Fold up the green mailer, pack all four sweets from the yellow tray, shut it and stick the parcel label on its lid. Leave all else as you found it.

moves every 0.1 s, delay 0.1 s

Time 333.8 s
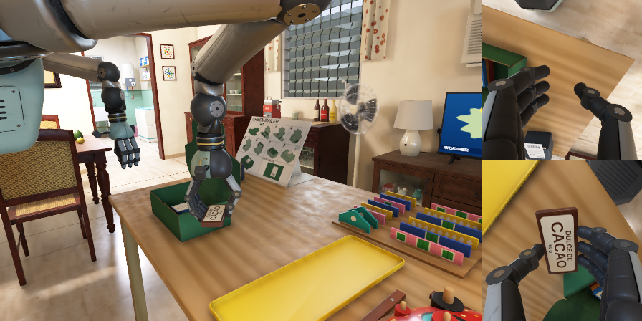C515 R486568404499600499401500516042t500468644i523527646m500528646r477528647e523468348 L400561490508600494426510566034t500526645i523475647m500475647r477475647e325466495

R476499549501521499500e485494557
R476499550500521499500e483501554
R475499549500521500500e480503550
R475499549501521500500e474494550
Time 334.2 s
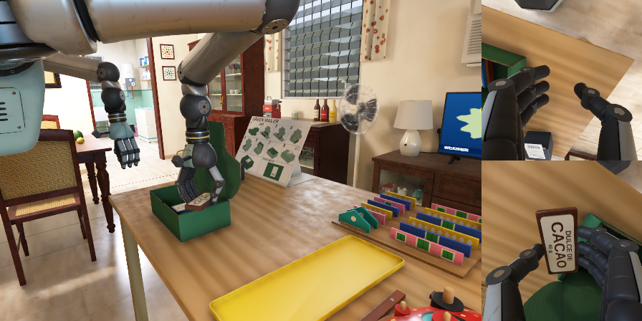C515 R476568426500600499411500546042t500468644i523527646m500528646r477528647e515467372 L400561490508600494426510566034t500526645i523475647m500475647r477475647e325466495

R476500549501520500500e471494547
R477499549501520500500
R476500548501520500500
R478502545501519500500
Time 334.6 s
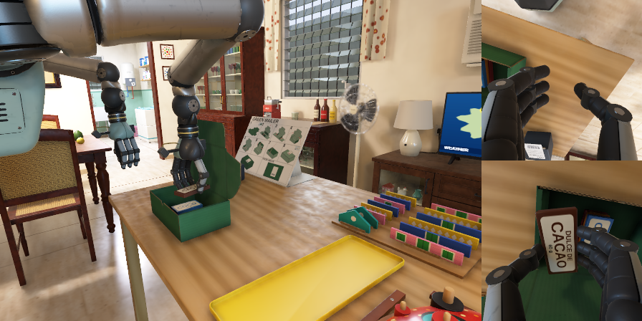C515 R466568448500600499429500571042t500468644i523527646m500528646r477528647e503467392 L400561490508600494426510566034t500526645i523475647m500475647r477475647e325466495

R482512536501515500500
R488523524500510500500
R494531512501506500500
R499534503e492521509
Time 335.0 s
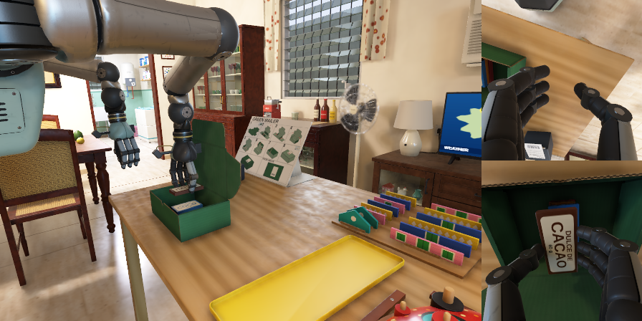C515 R460577461499600499443500582042t500468644i523527646m500528646r477528647e493475402 L400561490508600494426510566034t500526645i523475647m500475647r477475647e325466495

R501530498e495516504
R500521498
R500511498
hold
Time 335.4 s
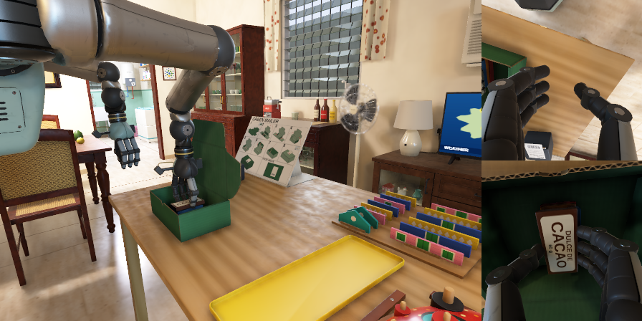C515 R460586461499600500443499582042t500468644i523527646m500528646r477528646e492480403 L400561490508600494426510566034t500526645i523475647m500475647r477475647e325466495

hold
hold
Rt500512498i500493499m500493499r500494499
Rt500501500i500499500m500499500r500499500
R500501498t500499500i500501500m500501500r500501500
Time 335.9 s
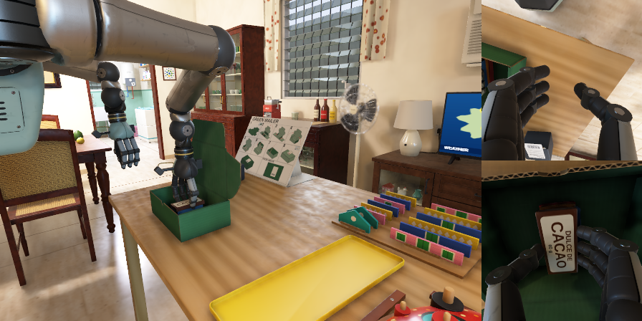C515 R460586461499600501443499582043t500467645i523527646m500528646r477528646e492481402 L400561490508600494426510566034t500526645i523475647m500475647r477475647e325466495

hold
Rt500500499i500502500m500502500r500502500
Ri500502500m500502500r500502500
Rt500497499i500507500m500507500r500507500
Rt500494500i500512500m500512500r500511500
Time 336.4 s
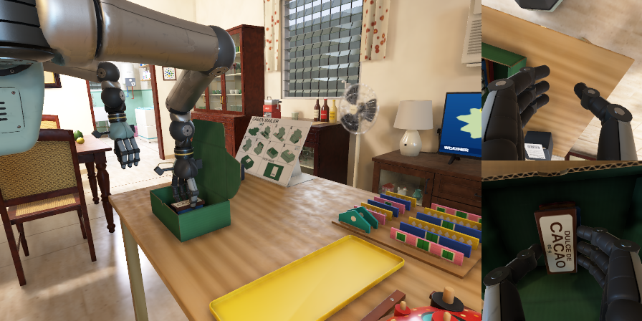C515 R460587461499600501443499582047t500464644i523529646m500529646r477529646e492481403 L400561490508600494426510566034t500526645i523475647m500475647r477475647e325466495

Rt500493501m500513501r500512501
Rt500496501i500505500m500506500r500507500
Rt500500501m500501500r500501500
Rm500498500
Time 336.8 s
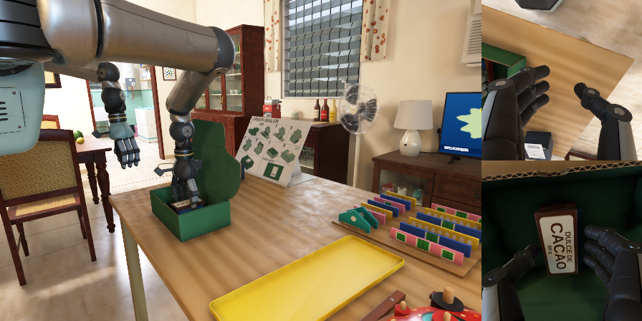C515 R460587461499600500443499582062t500459645i523539646m500539646r477539646e492481403 L400561490508600494426510566034t500526645i523475647m500475647r477475647e325466495

R501498498i500499500r500498500
hold
R500491499
R500477499
R502464496500499500500
